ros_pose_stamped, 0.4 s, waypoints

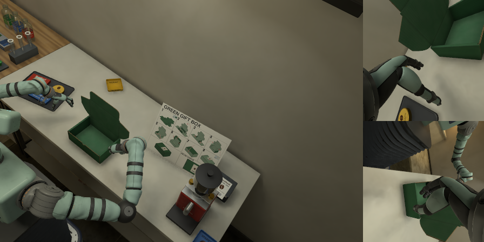R 466 -208 1022, 33 17 -93, -52 85 -3, 30, tips 12 18 104, 18 61 106, 4 61 105. L 497 233 981, 0 0 -100, -86 51 0, 81, tips 12 11 103, 18 -89 104, 4 -90 105. Base. Camera -137 -731 2316, 59 24 -77, 57 -80 19
right_pose: {position: {x: 0.4662, y: -0.2076, z: 1.0216}, orientation: {x: -0.268, y: 0.945, z: 0.037, w: 0.185}}
right_gripper: {position: 0.0305}
right_thumb: {thumb_x: 0.0124, thumb_y: 0.0180, thumb_z: 0.1044}
right_index: {index_x: 0.0177, index_y: 0.0611, index_z: 0.1056}
right_middle: {middle_x: 0.0037, middle_y: 0.0609, middle_z: 0.1054}
left_pose: {position: {x: 0.4970, y: 0.2327, z: 0.9807}, orientation: {x: 0.497, y: -0.867, z: 0.001, w: 0.001}}
left_gripper: {position: 0.0806}
left_thumb: {thumb_x: 0.0125, thumb_y: 0.0107, thumb_z: 0.1031}
left_index: {index_x: 0.0177, index_y: -0.0888, index_z: 0.1043}
left_middle: {middle_x: 0.0037, middle_y: -0.0900, middle_z: 0.1050}
base: {forward: 0.0000, left: 0.0000, turn_left: 0.000}

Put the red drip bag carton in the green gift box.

right_pose: {position: {x: 0.4665, y: -0.2072, z: 1.0214}, orientation: {x: -0.268, y: 0.945, z: 0.037, w: 0.184}}
right_gripper: {position: 0.0307}
right_thumb: {thumb_x: 0.0126, thumb_y: 0.0180, thumb_z: 0.1052}
left_pose: {position: {x: 0.5360, y: 0.3929, z: 0.9606}, orientation: {x: 0.661, y: -0.750, z: 0.000, w: -0.001}}
left_gripper: {position: 0.0805}
left_thumb: {thumb_x: 0.0131, thumb_y: 0.0107, thumb_z: 0.1031}
left_index: {index_x: 0.0177, index_y: -0.0890, index_z: 0.1042}
left_middle: {middle_x: 0.0028, middle_y: -0.0900, middle_z: 0.1053}
base: {forward: -0.0001, left: 0.0002, turn_left: 0.000}
